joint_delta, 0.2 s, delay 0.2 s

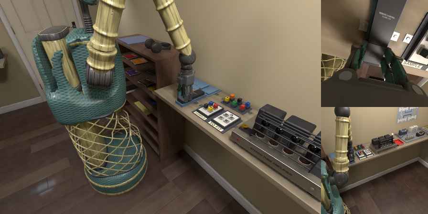R joints 162 9 -7 135 -15 -27 -15, 513 -304 43, 0 0 -100, 33 -94 0, 47. Torso joints 524. Base. Camera 176 -1065 548, 20 79 -58, 97 -26 -2

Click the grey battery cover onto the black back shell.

R480500499499498517501488 B500500500
